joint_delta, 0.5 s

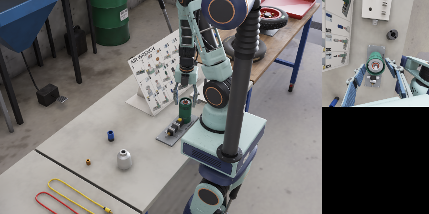R joints 9 24 -28 140 32 21 3, 283 -178 942, 0 -1 -100, -93 -36 0, 70. Torso joints 447. Base. Camera -408 1020 2029, 44 -64 -63, -83 -56 -1

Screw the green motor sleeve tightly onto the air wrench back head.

R645478656500322476061500
